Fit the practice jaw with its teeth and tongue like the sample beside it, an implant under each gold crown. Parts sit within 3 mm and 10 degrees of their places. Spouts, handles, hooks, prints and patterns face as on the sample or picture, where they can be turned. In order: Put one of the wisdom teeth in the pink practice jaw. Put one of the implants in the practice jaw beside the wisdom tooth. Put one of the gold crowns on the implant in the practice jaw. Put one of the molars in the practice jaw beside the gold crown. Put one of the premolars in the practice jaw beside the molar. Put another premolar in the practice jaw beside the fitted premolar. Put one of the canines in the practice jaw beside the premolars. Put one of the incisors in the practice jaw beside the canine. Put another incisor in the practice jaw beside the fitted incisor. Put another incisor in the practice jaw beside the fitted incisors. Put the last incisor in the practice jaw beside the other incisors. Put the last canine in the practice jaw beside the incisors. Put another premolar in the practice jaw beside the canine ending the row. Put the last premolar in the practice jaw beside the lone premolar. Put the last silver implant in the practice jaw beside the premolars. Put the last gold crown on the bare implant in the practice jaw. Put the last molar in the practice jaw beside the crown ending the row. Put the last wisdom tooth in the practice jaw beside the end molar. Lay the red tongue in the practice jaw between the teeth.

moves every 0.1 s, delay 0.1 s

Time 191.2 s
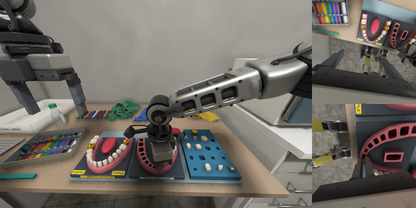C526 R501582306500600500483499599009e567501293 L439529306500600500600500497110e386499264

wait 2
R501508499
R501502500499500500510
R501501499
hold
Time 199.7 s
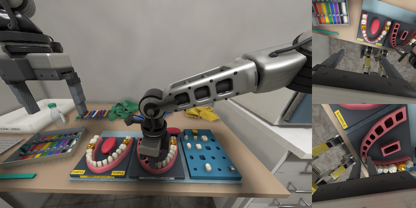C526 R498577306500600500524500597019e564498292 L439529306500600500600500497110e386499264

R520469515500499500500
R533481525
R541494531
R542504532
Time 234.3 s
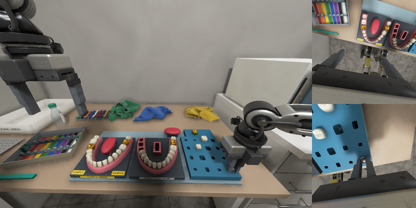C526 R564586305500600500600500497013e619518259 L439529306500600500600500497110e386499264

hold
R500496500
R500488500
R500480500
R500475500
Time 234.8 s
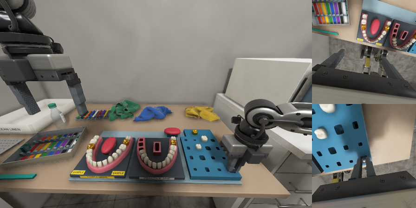C526 R564584305500600500600500497013e619517258 L439529306500600500600500497110e386499264

R495474501
R486476503499498499500
R473478506499497499500
R461480509500496500500e474476527
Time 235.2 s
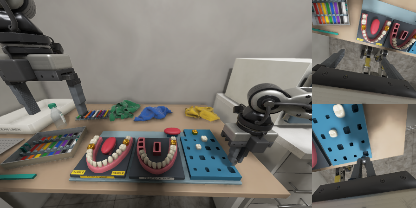C526 R562573305500600500600500498013e617513259 L439529306500600500600500497110e386499264

R453482511500496501500
R451484511500496500500
R450485511500496500500
R450486511501496501500
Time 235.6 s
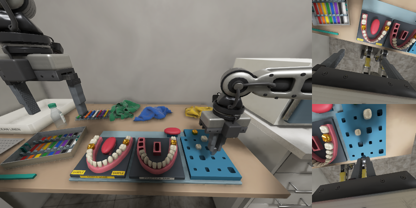C526 R544565310501600499600500504013e605504272 L439529306500600500600500497110e386499264

R449487511501496501500
R449489511500496501500e455488522
R449490512500496500500
R449492512500496500500
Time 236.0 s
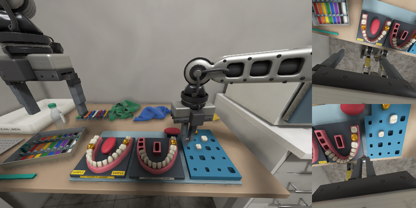C526 R522560315500600500600500510013e587498283 L439529306500600500600500497110e386499264

R449495511500496500500
R449498511501496501500
R450505511501496501500
R453515511500497500500
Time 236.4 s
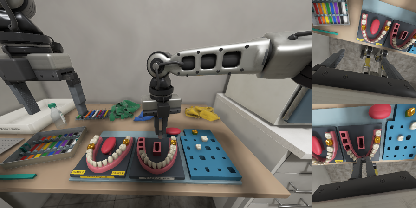C526 R500557320500600500599500516013e566497291 L439529306500600500600500497110e386499264

R463526509500497500500
R480536505501496501500
R494537502501496501500
R500529501500497500500
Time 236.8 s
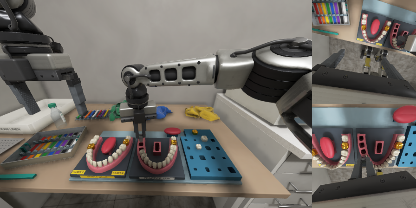C526 R485567323500600500598500521013e551504295 L439529306500600500600500497110e386499264

R500517500
hold
hold
hold
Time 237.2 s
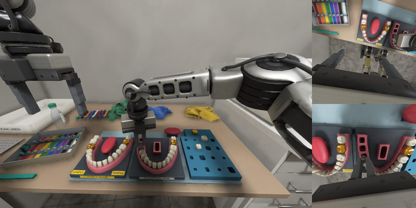C526 R484576323500600500597500523013e550508297 L439529306500600500600500497110e386499264

hold
hold
R501500501
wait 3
R500504499
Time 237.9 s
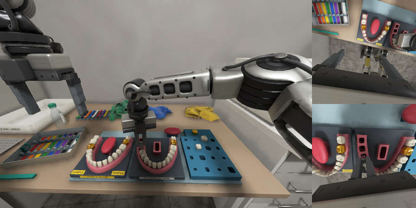C526 R485576324500600500597500523013e550508297 L439529306500600500600500497110e386499264

R500508499
R500511499
R500512499
R500513500
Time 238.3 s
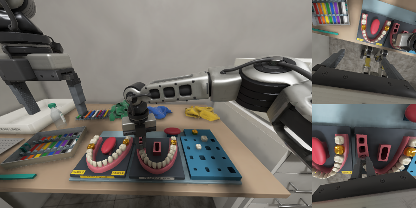C526 R485579323500600500597500523013e550509297 L439529306500600500600500497110e386499264

R500514500e499503501
R501515500500499500500
R501515500
hold
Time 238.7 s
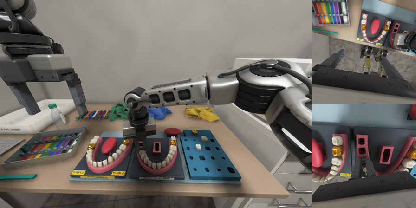C526 R485582324499600501597500524013e550511298 L439530306500600500600500497110e386499264

R501516500
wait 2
R501508500
R501502500499500499510
R501501499499500500508
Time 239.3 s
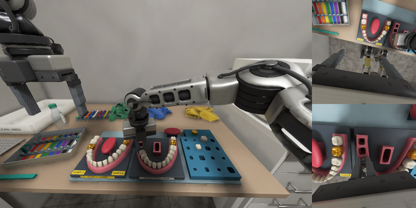C526 R485583324500600501597500524013e550511298 L439530306500600500600500497110e386499264

hold
R500498500
R500497501
R500490500
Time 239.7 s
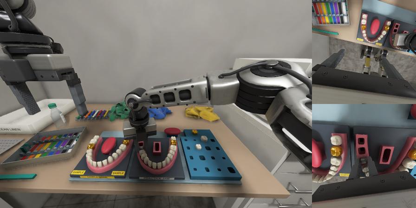C526 R485583323499600500597501524021e551511298 L439529306500600500600500497110e386499264

R502483501500500500508
R515481507
R530483514500501500507
R542491519
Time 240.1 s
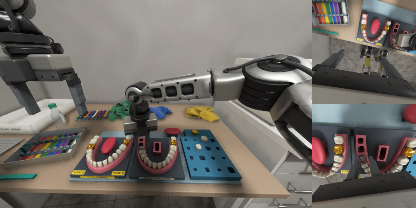C526 R487577324500600500597500524029e553508297 L439529306500600500600500497110e386499264

R548498521
R551503522
R551504522500501499500
R550505522
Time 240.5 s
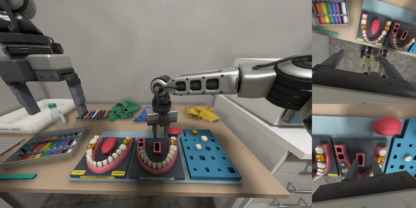C526 R507575333499600500597501523035e568508296 L439529306500600500600500497110e386499264

R550506522
R550506523e525505493
R549507522
R546507521501501500500
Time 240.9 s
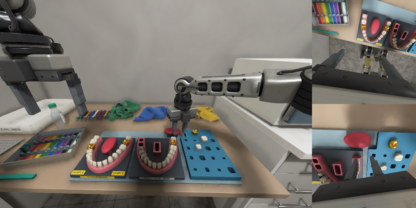C526 R528577342500600500597500522035e580511293 L439529306500600500600500497110e386499264

R542507519
R532506514
R521505509
R511503505
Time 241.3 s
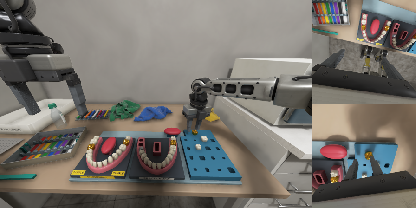C526 R546580349500600500598500522035e587515291 L439530306500600500600500497110e386499264

hold
hold
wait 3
R499500500
hold
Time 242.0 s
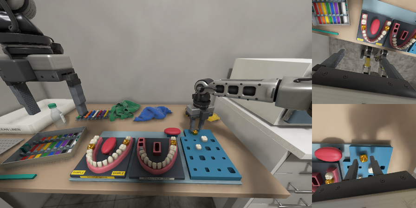C526 R549581351500600500598500522035e588515291 L439530306500600500600500497110e386499264

R499500500
hold
hold
R500505500499497500500
R500510500499494500500
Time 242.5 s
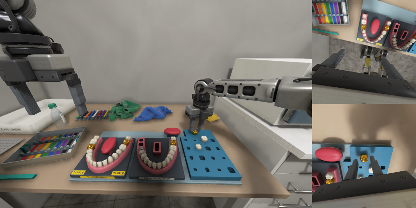C526 R548581351500600500598500522035e588515291 L439530306500600500600500497110e386499264

R500512500500495500500
R499510500
R500508500
R500505500
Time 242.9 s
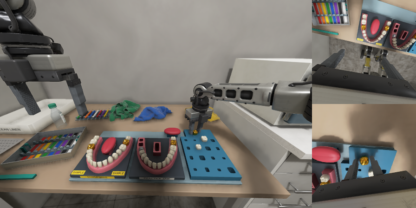C526 R548585351500600500596500527035e587518291 L439530306500600500600500497110e386499264

hold
hold
R500500500500500500464
hold
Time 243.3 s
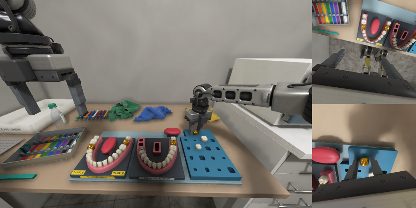C526 R548586351500600500596500527035e587518292 L439530306500600500600500497110e386499264

hold
hold
R500498500
R498492499
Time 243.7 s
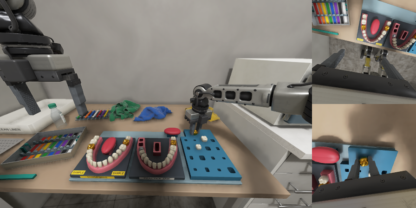C526 R548586351500600500596500527025e587518292 L439530306500600500600500497110e386499264

R494484497
R480481491
R466482485500501500500
R456485481
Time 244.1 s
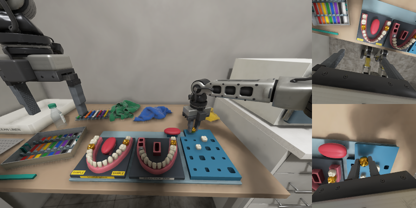C526 R542580348500600500596500527025e587515291 L439530306500600500600500497110e386499264

R453488479e479486504
R452491479499501500500
R451494478
R451495478
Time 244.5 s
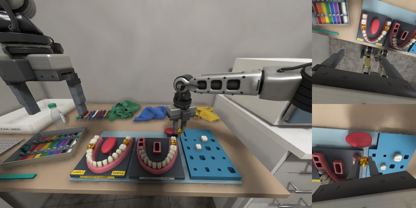C526 R522575340500600500597500526025e578510293 L439529306500600500600500497110e386499264

R451497478
R451498479500501501500
R451499479
R454501480500501500500
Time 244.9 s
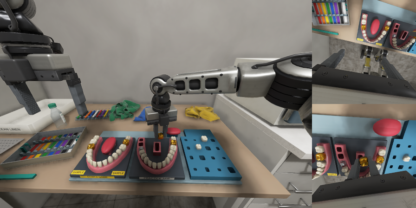C526 R501574331500600500597500525025e565508296 L439529306500600500600500497110e386499264

R459503482500501500500
R470505487
R481506492
R491505496
